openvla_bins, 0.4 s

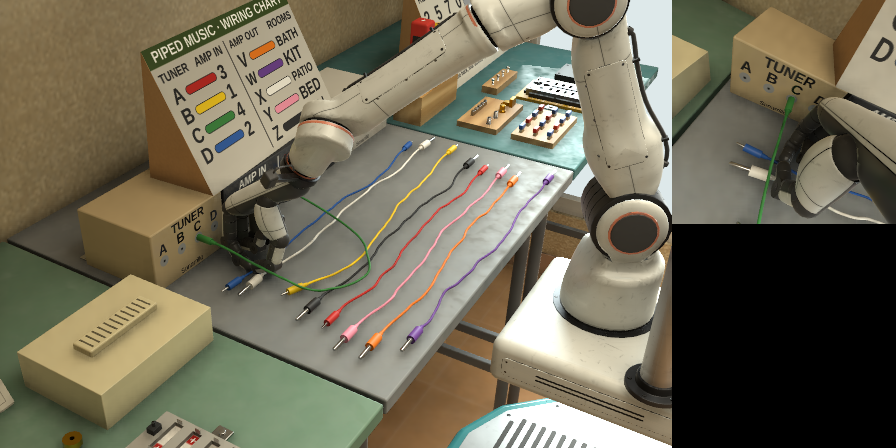R -137 81 1403, -2 95 32, -79 -21 58, 0, tips 24 57 155, 26 74 157, 9 62 105, -14 57 93, -30 56 84. Base. Camera 800, 0 -85 -52

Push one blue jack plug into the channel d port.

130 125 130 129 127 130 1 129 131 126 129 125 126 128 127 122 128 128 123 128 129 124 128 128 128
